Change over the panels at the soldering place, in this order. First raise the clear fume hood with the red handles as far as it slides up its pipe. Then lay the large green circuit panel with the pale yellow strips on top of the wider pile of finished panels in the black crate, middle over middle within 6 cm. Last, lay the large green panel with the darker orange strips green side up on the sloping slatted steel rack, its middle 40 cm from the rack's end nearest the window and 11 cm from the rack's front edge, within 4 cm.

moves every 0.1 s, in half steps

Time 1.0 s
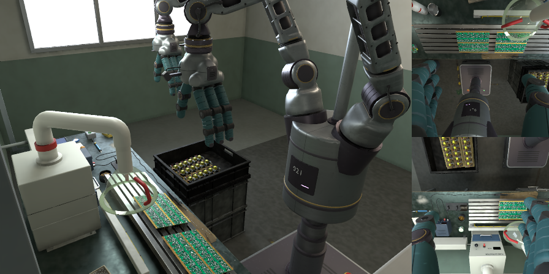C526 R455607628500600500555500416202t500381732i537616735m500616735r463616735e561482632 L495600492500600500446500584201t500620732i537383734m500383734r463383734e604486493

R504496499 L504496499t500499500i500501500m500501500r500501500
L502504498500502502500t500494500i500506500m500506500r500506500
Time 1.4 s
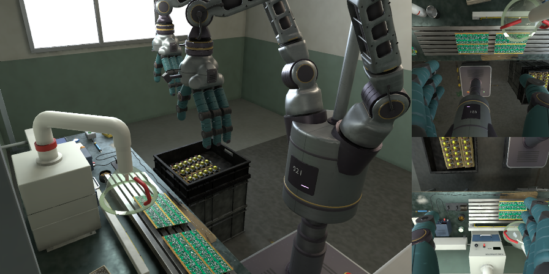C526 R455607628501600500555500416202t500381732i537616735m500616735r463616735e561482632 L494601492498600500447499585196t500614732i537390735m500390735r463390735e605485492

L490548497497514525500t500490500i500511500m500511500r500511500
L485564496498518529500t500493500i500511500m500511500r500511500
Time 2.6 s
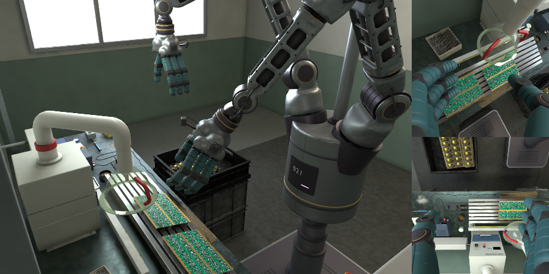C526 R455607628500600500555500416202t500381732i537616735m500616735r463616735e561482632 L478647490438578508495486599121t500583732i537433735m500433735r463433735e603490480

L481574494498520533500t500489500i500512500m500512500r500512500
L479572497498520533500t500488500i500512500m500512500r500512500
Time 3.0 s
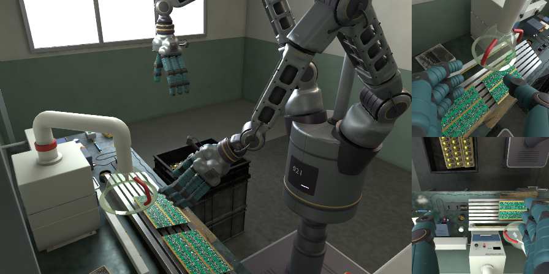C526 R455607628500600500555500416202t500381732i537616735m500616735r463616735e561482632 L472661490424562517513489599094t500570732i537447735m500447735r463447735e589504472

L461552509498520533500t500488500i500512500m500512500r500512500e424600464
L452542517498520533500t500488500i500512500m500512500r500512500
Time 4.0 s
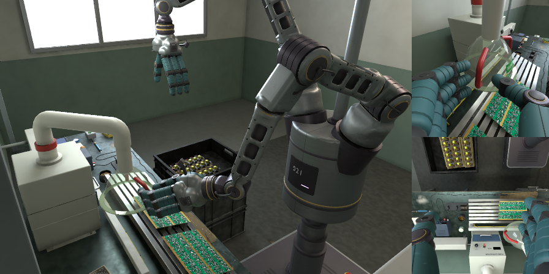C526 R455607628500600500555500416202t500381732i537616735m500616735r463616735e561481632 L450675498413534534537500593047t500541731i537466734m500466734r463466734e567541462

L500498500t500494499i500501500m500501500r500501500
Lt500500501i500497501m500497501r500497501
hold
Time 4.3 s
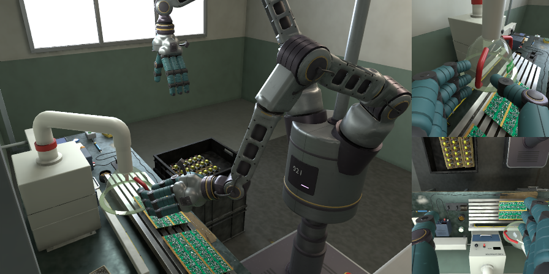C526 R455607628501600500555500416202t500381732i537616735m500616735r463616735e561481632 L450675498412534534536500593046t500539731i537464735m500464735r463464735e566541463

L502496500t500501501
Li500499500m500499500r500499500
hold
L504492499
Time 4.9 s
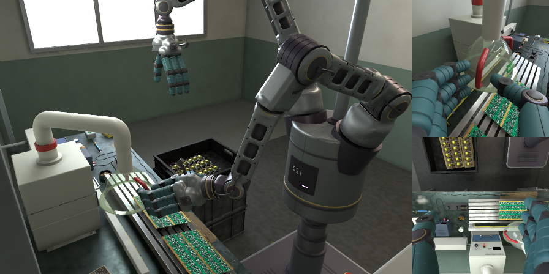C526 R455607628501600500555500416202t500381732i537616735m500616735r463616735e561481632 L450675498412534534536500593048t500540732i537464735m500464735r463464735e567541463

L504496499
hold
Lt500498500i500503500m500503500r500503500
L492500499t500492500i500508500m500508500r500508500
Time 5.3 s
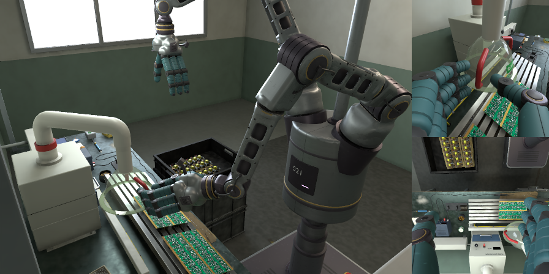C526 R455607628501600500555500416202t500381732i537616735m500616735r463616735e561481632 L450675498412534534536500593047t500539732i537464735m500464735r463464735e567541463

L482504500t500488500i500512500m500512500r500512500
L484504500t500488500i500512500m500512500r500512500
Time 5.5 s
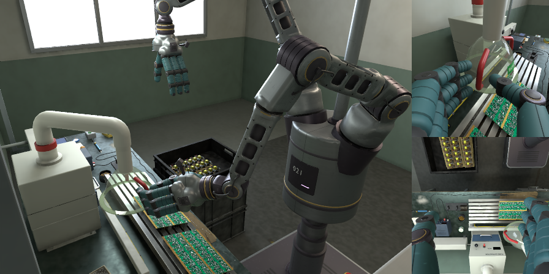C526 R455607628500600500555500416202t500381732i537616735m500616735r463616735e561481632 L448676498413534534536500593035t500534732i537470735m500470735r463470735e566542463

Lt500488500i500513500m500513500r500513500
Lt500496500i500501500m500501500r500501500
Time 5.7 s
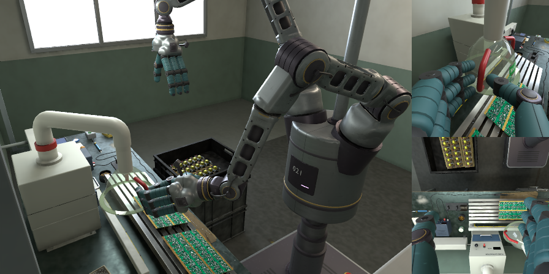C526 R455607628501600500555500416202t500381732i537616735m500616735r463616735e561481632 L447676498413534534536500593021t500527732i537477735m500477735r463477735e565543463

Lt500494498i500503499m500503499r500503499
Lt500486495i500507497m500507497r500508497
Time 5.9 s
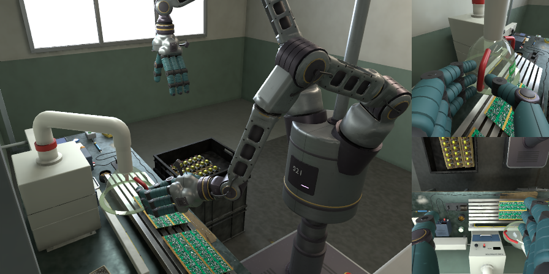C526 R455607628501600500555500416202t500381732i537616735m500616735r463616735e561481632 L447676498412534534536500593018t500525732i537479735m500479735r463478735e566543463

Lt500479491i500513496m500513496r500513496
Lt500481492i500512496m500512496r500512496
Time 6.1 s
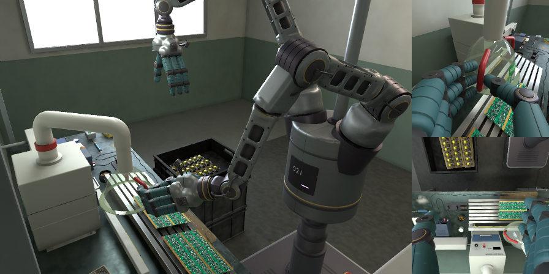C526 R455607628500600500555500416202t500381732i537616735m500616735r463616735e561481632 L447676498412534534536500593010t500520730i537484733m500481734r463480734e565543463

Lr500512496
Lt500481492m500511496r500512496
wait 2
L504494499
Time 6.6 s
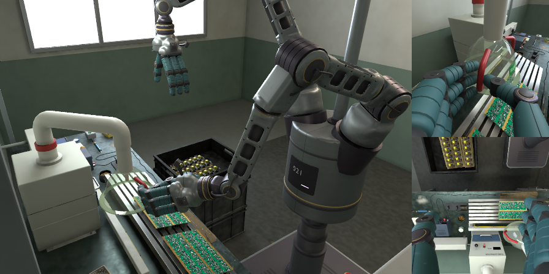C526 R455607628501600500555500416202t500381732i537616735m500616735r463616735e561481632 L447676498412535534536501593009t500519730i537486732m500482734r463481734e565542463

L504490499
L502480500
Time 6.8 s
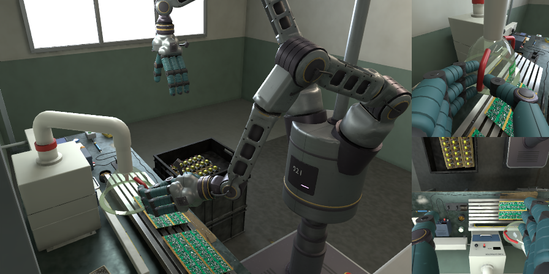C526 R455607628501600500555500416202t500381732i537616735m500616735r463616735e561481632 L447676498412535534536501593009t500519730i537486732m500482734r463481734e566542463

L502468500
L502448500e513470504
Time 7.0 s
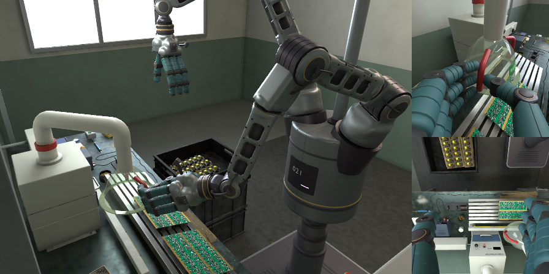C526 R455607628501600500555500416202t500381732i537616735m500616735r463616735e561481632 L447675498413535534536500593009t500519730i537486732m500482734r463481734e566541463

L502432500e519458506
L504422499e523452507
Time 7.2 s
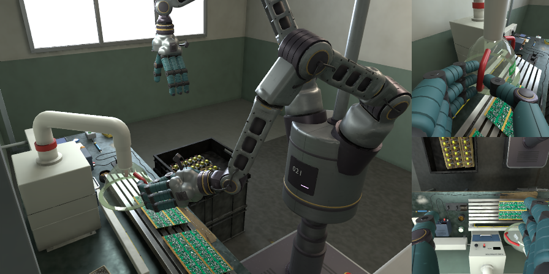C526 R455607628501600500555500416202t500381732i537616735m500616735r463616735e561481632 L447669498412535533536501593009t500519730i537486732m500482734r463481734e568536464

L504420499
L504430499
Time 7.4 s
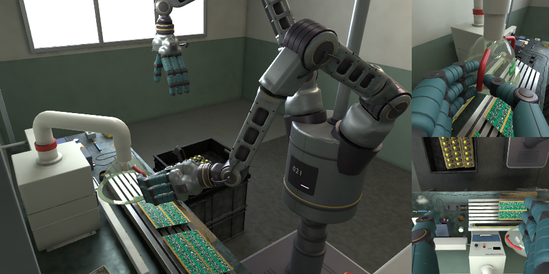C526 R455607628501600500555500416202t500381732i537616735m500616735r463616735e561481632 L447662498412535533536501593009t500519730i537486732m500482734r463481734e571530465

L504440499
L504454499
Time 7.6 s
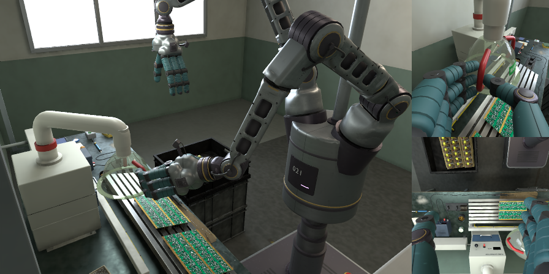C526 R455607628501600500555500416202t500381732i537616735m500616735r463616735e561481632 L447656498413535533536501593009t500519730i537486732m500482734r463481734e574526465

L504464499
L504474499
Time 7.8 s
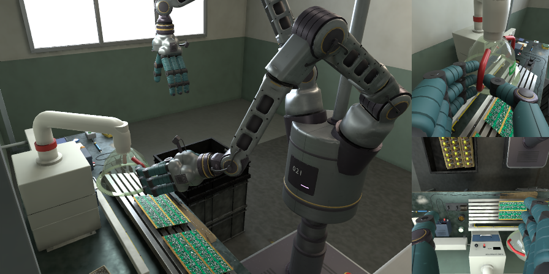C526 R455607628501600500555500416202t500381732i537616735m500616735r463616735e561481632 L447653498413535533536501593009t500519730i537486732m500482734r463481734e576524465

L504482499
L504482499
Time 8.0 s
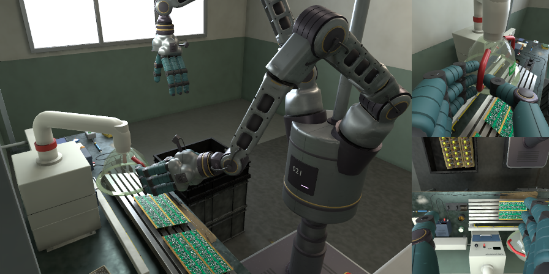C526 R455607628501600500555500416202t500381732i537616735m500616735r463616735e561481632 L447653498413535534536500593009t500519730i537486732m500482734r463481734e576523465

hold
hold
R506496499t500505500i500495500m500495500r500495500 L502488500t500489496i500504499m500506498r500507498
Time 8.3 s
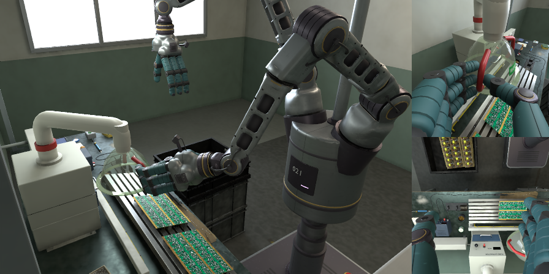C526 R455607628501600500555500416202t500381732i537616735m500616735r463616735e561481632 L447653498413535534536501593009t500519730i537486732m500482734r463481734e576523465

R506500497t500505502i500497501m500497501r500497501 L502490500t500499500i500501500m500501500r500501500
R509510489498506500500t500501500i500499500m500499500r500499500 L504492499502500502500t500501500i500499500m500499500r500499500
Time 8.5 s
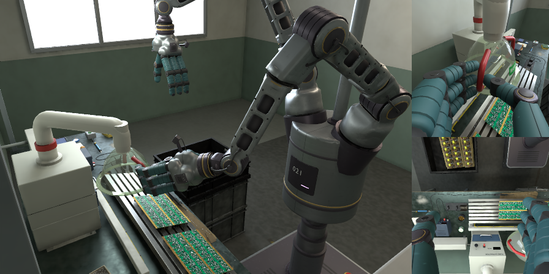C526 R455607628501600500555500416202t500383732i537614735m500614735r463614735e561481632 L447653497413535534536501593010t500520730i537486733m500482734r463480735e576524465

R511524478498512500500t500502501i500499500m500499500r500499500 L506496499t500501500i500498500m500498500r500498500
R517546461496522503500t500510502i500494501m500494501r500494501 L514504496t500501499i500497500m500497500r500499499
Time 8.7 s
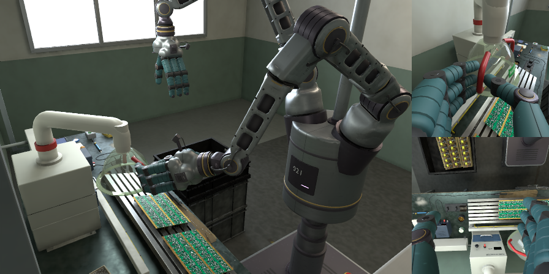C526 R456610626501600499551499414201t500384733i537613735m500613735r463613735e561482632 L447652498412534534536501593013t500522731i537485733m500480734r463478735e576524465

R521566445494530503500t500500499i500501500m500501500r500501500 L521502493t500502499i500496500m500497500r500498499e500500500
R526580436494536503500t500505502i500498501m500498501r500498501 L542490484t500509500i500489501m500491500r500493499e515486494
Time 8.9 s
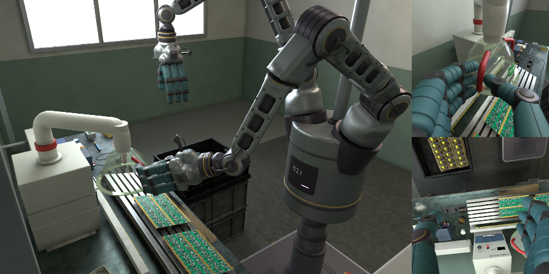C526 R458617621500600498541498409192t500390734i537610736m500610736r463610736e560482632 L448652497412534534536500593015t500522731i537483733m500478734r463477735e576523464

R527582434492538503500t500495498i500502499m500502499r500502499 L564478477t500517500i500483501m500487500r500487500e530474486
R529582432492536503500t500502500i500498500m500498500r500498500 L579470469t500520501i500479501m500483500r500483500
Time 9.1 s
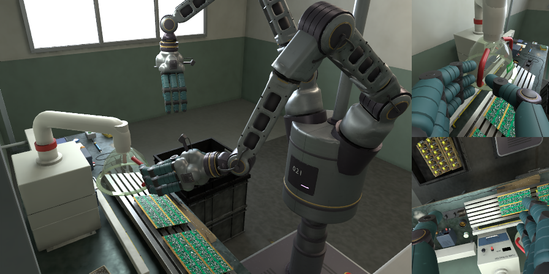C526 R460626614499600496528497404194t500388734i537611736m500611736r463611736e558482630 L454650495412534533536500593028t500529731i537475733m500472734r463472734e580520463

R529582432490536503500t500507502i500496501m500496501r500496501 L588470466t500521501i500479501m500482500r500482500
R527584432490536503500t500510502i500495501m500495501r500495501 L595478459t500520501i500480501m500481500r500482500
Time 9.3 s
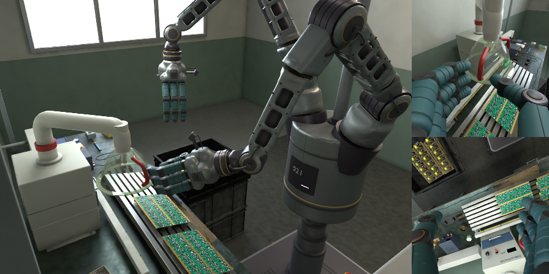C526 R462635607497600494515495401193t500390734i537610736m500610736r463610736e555483629 L463647491412534533535500594051t500541731i537462734m500462734r463461734e585515461

R527584432490536501500t500496498i500501499m500501499r500501499 L601486452t500520500i500480500m500481500r500482500e551478463
R527584432490536503500 L604492448t500519500i500481500m500481500r500482500e551484463
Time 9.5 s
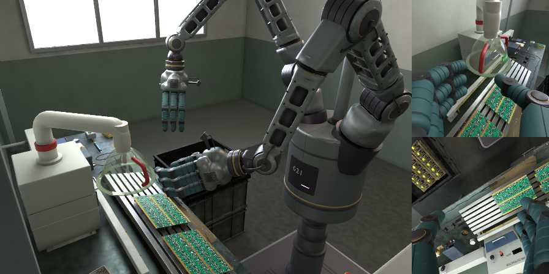C526 R465644600496600492501492400185t500394735i537607736m500607736r463607736e551485627 L473645487412534533535501594073t500552732i537451734m500450734r463450734e591512458

R527584432490536503500 L606494445e553488461
R529584433490538503500 L608496445e557490458
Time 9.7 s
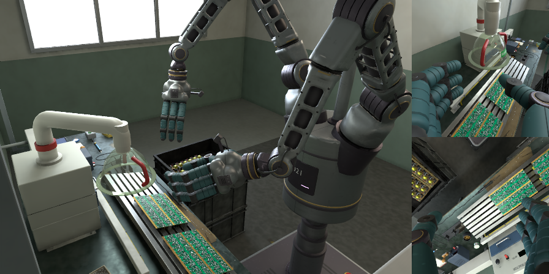C526 R467654593494599490487490401195t500387732i537611735m500611735r463611735e547487624 L483645481412534533535501594094t500562732i537440734m500440734r463440734e597510454

R527582432490538503500i500501500 L608494445e557490458
R527584432492536503500m500501500r500501500 L608496447e557492462
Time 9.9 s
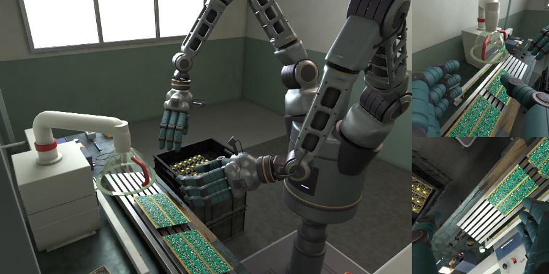C526 R469663586492599489473487405196t500386732i537611735m500611735r463611735e542489620 L494644476412534533535501594099t500565732i537438734m500438734r463438734e604508450

R527584434492536503500 L606494445e558494464
R529584432492536503500 L608496445e556494466
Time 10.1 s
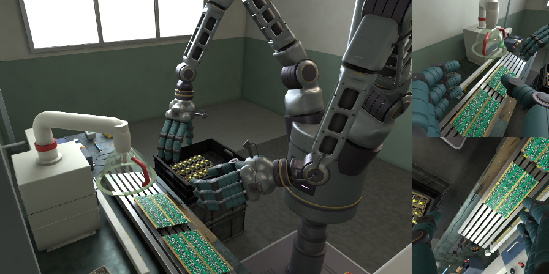C526 R472672579490599488460485410198t500386732i537612735m500612735r463612735e536492613 L505644470412534533535501594099t500565732i537438734m500438734r463438734e610506447

R527582432493536505500 L608496445
R527584432493536505500 L608496445
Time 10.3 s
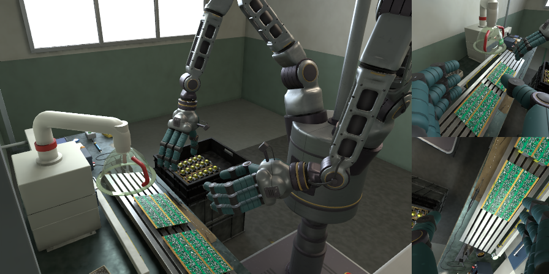C526 R474681571487598487448482416198t500386732i537612735m500612735r463612735e531496604 L516643464412534533535501594099t500565732i537438734m500437734r463438734e617505444

R527584434492536503500 L608496445
R520582437492534503500 L608494447
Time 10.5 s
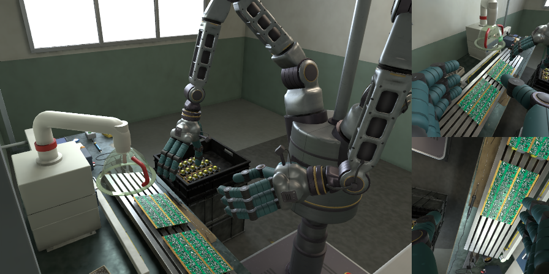C526 R476688566485598487440480423198t500386732i537612735m500612735r463612735e525501595 L524643460412534533535501594099t500565732i537438734m500437734r463438734e624504442

R512578438492532503500 L608494447e550500479
R493572446492526503500 L608496447
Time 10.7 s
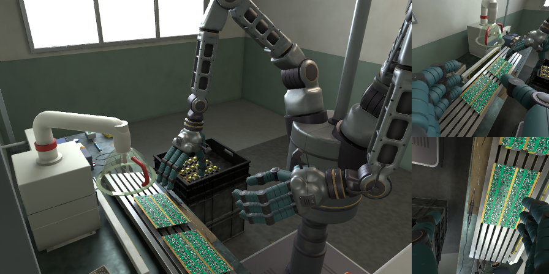C526 R477699558482597487428478434198t500386732i537612735m500612735r463612735e520507586 L537642453412534533535501594099t500565732i537438734m500437734r463438734e630503440

R474562455494522503500 L604496448
R461550465494516503500 L598496450
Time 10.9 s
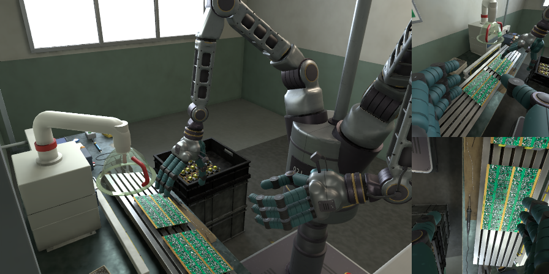C526 R475706553480597487423476441198t500386732i537612735m500612735r463612735e516514580 L548642447412534533535501594099t500565732i537438734m500437734r463438734e636503438

R462540473496512503500 L591496455
R472526484496506503500 L572496466
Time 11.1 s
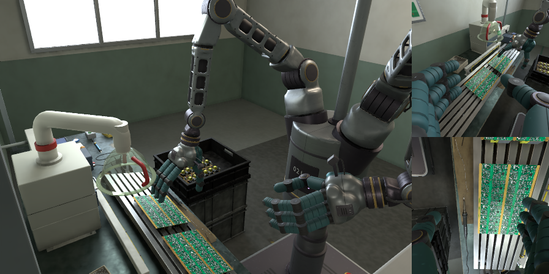C526 R471711550479597487420476445198t500386732i537612735m500612735r463612735e513518577 L557641442412534533535501594099t500565732i537438734m500437734r463438734e640502437

R483514490496504503500 L551498477
R492504497 L529500488
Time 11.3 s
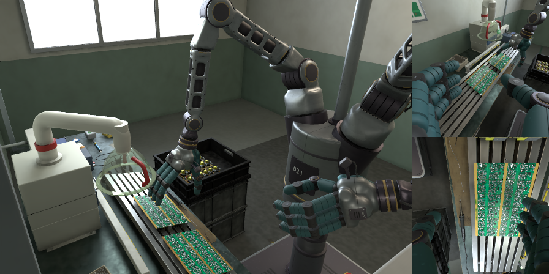C526 R469713549479597487419475446198t500386732i537612735m500612735r463612735e511521576 L563641440412534534536500593099t500565732i537438734m500437734r463438734e643503436

L515500494
hold
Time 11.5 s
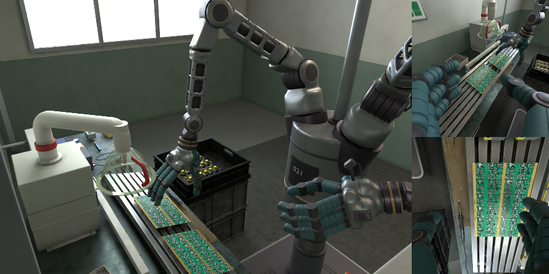C526 R468713548478597487419475447198t500386732i537612735m500612735r463612735e511521576 L565641439412534534536500593099t500565732i537438734m500437734r463438734e643503435

R500498502 L502498502
R500498502500500500500
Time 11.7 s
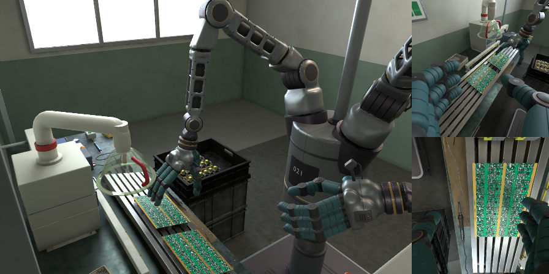C526 R468713548478597486420474447198t500386732i537612735m500612735r463612735e511521576 L565641439412534534536500593099t500565732i537438734m500437734r463438734e643503435

hold
hold
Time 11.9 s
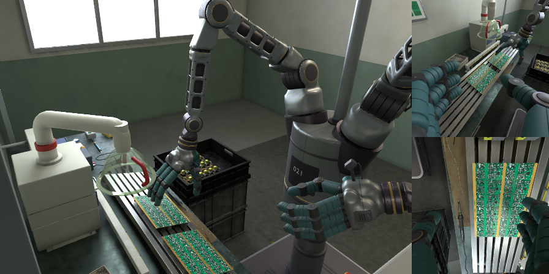C526 R468713548478597487419475447198t500386732i537612735m500612735r463612735e511521576 L565641439412534534536500593099t500565732i537438734m500437734r463438734e643503435

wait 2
R501496504 L503496504
R501494504 L501498506
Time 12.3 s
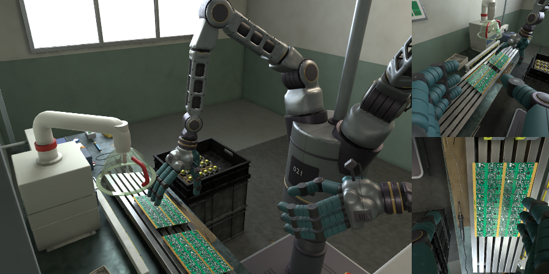C526 R468713548478597487419475447198t500386732i537612735m500612735r463612735e511521576 L565641439412534534536500593099t500565732i537438734m500437734r463438734e643503435

hold
R502496502
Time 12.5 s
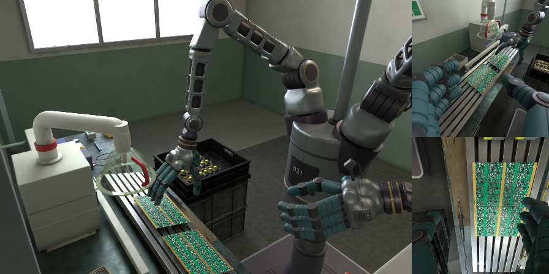C526 R468713549478597486419475447198t500386732i537612735m500612735r463612735e511521577 L565642439412534534536500593099t500565732i537438734m500437734r463438734e643503435

hold
L502496502
R496500499
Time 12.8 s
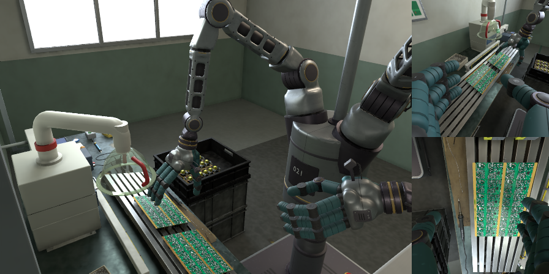C526 R468713548478597487419475447198t500386732i537612735m500612735r463612735e511521577 L565641439412534534536500593099t500565732i537438734m500437734r463438734e643503435

R485506492
R469514480
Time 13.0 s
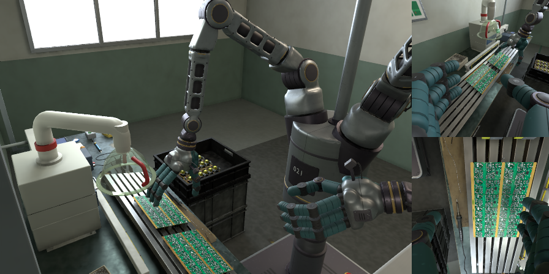C526 R466714547478597486419474447198t500386732i537612735m500612735r463612735e511522576 L565641439412534534536500593099t500565732i537438734m500437734r463438734e643503435

R454522470
R447526467498500500500
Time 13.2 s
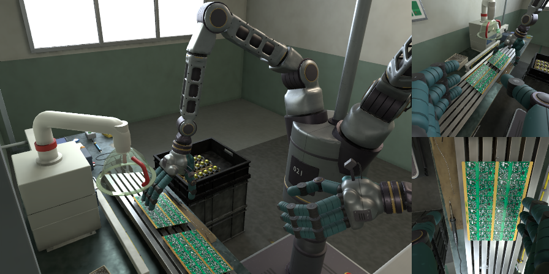C526 R461717544479597487419475446198t500386732i537612735m500612735r463612735e509525573 L565641439412534534536500593099t500565732i537438734m500437734r463438734e643503435

R454528470
R463528479
